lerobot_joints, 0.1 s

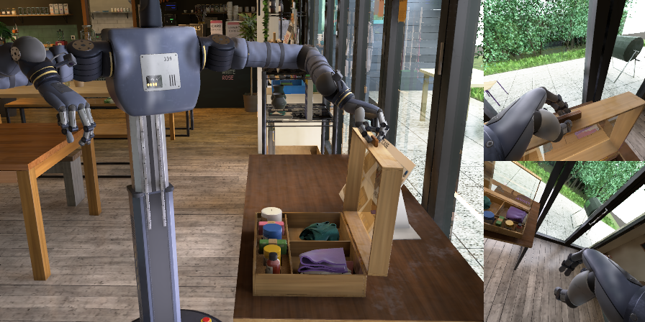R joints 62 80 -49 116 92 -67 -1, 479 -322 468, 0 1 -100, 82 57 1, 30, tips 15 24 124, 24 69 125, 6 69 125, -10 40 66, -21 39 60. L joints 62 81 -73 107 30 -55 117, 585 477 386, 53 -19 -83, -50 -86 -12, 10, tips 16 -36 123, 23 -61 125, 6 -61 124, -10 -40 62, -21 -39 57. Torso joints 929. Base. Camera 1617 -466 743, -85 43 -30, 45 89 -2
{"right_j1.pos": 62.3, "right_j2.pos": 79.9, "right_j3.pos": -49.3, "right_j4.pos": 115.5, "right_j5.pos": 92.0, "right_j6.pos": -66.7, "right_j7.pos": -0.6, "right_grip.pos": 31, "right_thumb_x.pos": 14.8, "right_thumb_y.pos": 24.1, "right_thumb_z.pos": 124.0, "right_index_x.pos": 23.6, "right_index_y.pos": 69.4, "right_index_z.pos": 125.3, "right_middle_x.pos": 6.5, "right_middle_y.pos": 68.8, "right_middle_z.pos": 125.0, "right_ring_x.pos": -10.1, "right_ring_y.pos": 40.2, "right_ring_z.pos": 66.0, "right_little_x.pos": -21.1, "right_little_y.pos": 39.1, "right_little_z.pos": 59.6, "left_j1.pos": 61.7, "left_j2.pos": 80.7, "left_j3.pos": -73.2, "left_j4.pos": 106.8, "left_j5.pos": 30.5, "left_j6.pos": -54.7, "left_j7.pos": 117.0, "left_grip.pos": 10, "left_thumb_x.pos": 15.6, "left_thumb_y.pos": -36.2, "left_thumb_z.pos": 122.8, "left_index_x.pos": 23.3, "left_index_y.pos": -61.2, "left_index_z.pos": 124.9, "left_middle_x.pos": 6.0, "left_middle_y.pos": -60.5, "left_middle_z.pos": 124.2, "left_ring_x.pos": -9.6, "left_ring_y.pos": -40.1, "left_ring_z.pos": 62.5, "left_little_x.pos": -21.4, "left_little_y.pos": -39.4, "left_little_z.pos": 56.7, "t1.pos": 928.7, "forward.pos": 0.0, "left.pos": 0.0, "turn_left.pos": 0.0}

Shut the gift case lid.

{"right_j1.pos": 62.4, "right_j2.pos": 79.8, "right_j3.pos": -49.3, "right_j4.pos": 115.5, "right_j5.pos": 92.0, "right_j6.pos": -66.8, "right_j7.pos": -0.5, "right_grip.pos": 31, "right_thumb_x.pos": 14.9, "right_thumb_y.pos": 24.1, "right_thumb_z.pos": 124.0, "right_index_x.pos": 23.6, "right_index_y.pos": 69.4, "right_index_z.pos": 125.3, "right_middle_x.pos": 6.3, "right_middle_y.pos": 68.3, "right_middle_z.pos": 125.6, "right_ring_x.pos": -10.2, "right_ring_y.pos": 40.3, "right_ring_z.pos": 66.0, "right_little_x.pos": -20.8, "right_little_y.pos": 39.1, "right_little_z.pos": 59.6, "left_j1.pos": 59.3, "left_j2.pos": 80.9, "left_j3.pos": -73.7, "left_j4.pos": 114.6, "left_j5.pos": 19.9, "left_j6.pos": -60.8, "left_j7.pos": 124.6, "left_grip.pos": 11, "left_thumb_x.pos": 15.7, "left_thumb_y.pos": -34.6, "left_thumb_z.pos": 123.8, "left_index_x.pos": 23.3, "left_index_y.pos": -60.2, "left_index_z.pos": 124.9, "left_middle_x.pos": 6.0, "left_middle_y.pos": -60.5, "left_middle_z.pos": 125.2, "left_ring_x.pos": -9.6, "left_ring_y.pos": -41.1, "left_ring_z.pos": 60.5, "left_little_x.pos": -20.5, "left_little_y.pos": -40.2, "left_little_z.pos": 55.6, "t1.pos": 928.7, "forward.pos": 0.1, "left.pos": 0.0, "turn_left.pos": 0.0}
